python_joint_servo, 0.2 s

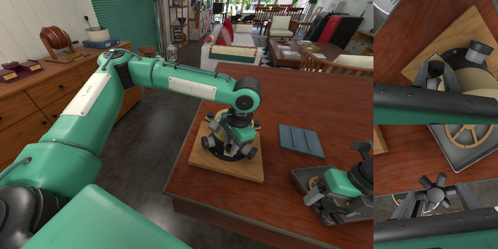R joints 101 57 -96 132 -84 88 -116, 427 -222 145, 1 1 -100, 18 -98 -1, 79. L joints 101 28 -95 113 99 -87 -138, 487 54 159, 0 0 -100, 67 74 0, 30. Torso joints 567. Base. Camera 131 37 557, 66 34 -67, 46 -89 0
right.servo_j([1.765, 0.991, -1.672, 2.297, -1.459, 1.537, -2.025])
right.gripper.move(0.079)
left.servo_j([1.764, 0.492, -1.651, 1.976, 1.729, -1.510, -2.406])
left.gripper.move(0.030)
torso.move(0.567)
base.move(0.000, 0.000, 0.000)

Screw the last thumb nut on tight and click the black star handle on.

right.servo_j([1.765, 0.991, -1.672, 2.296, -1.459, 1.537, -2.026])
right.gripper.move(0.069)
left.servo_j([1.764, 0.492, -1.651, 1.978, 1.730, -1.511, -2.405])
left.gripper.move(0.044)
